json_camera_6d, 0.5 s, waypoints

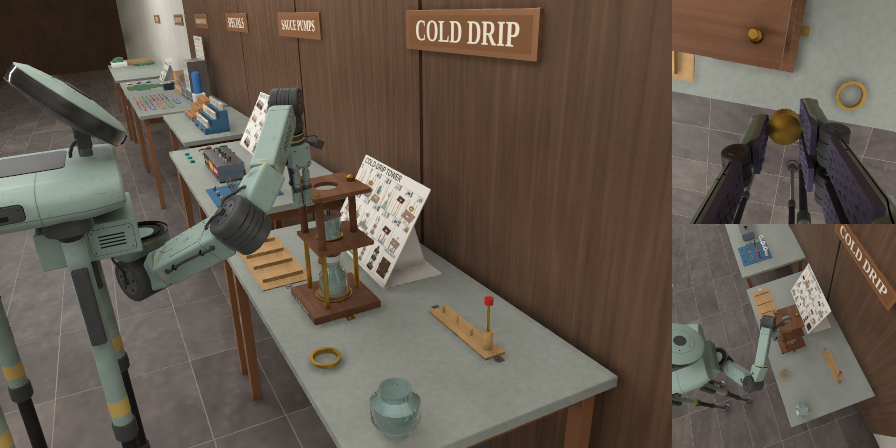R -93 -69 1425, 9 89 45, 54 34 -77, 23. Base. Camera 854, -7 -92 -38
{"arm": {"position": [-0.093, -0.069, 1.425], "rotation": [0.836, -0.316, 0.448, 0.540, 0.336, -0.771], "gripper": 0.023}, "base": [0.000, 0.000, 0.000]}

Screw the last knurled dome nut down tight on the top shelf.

{"arm": {"position": [-0.050, -0.110, 1.464], "rotation": [0.781, -0.334, 0.528, 0.617, 0.278, -0.736], "gripper": 0.014}, "base": [0.000, 0.000, 0.000]}
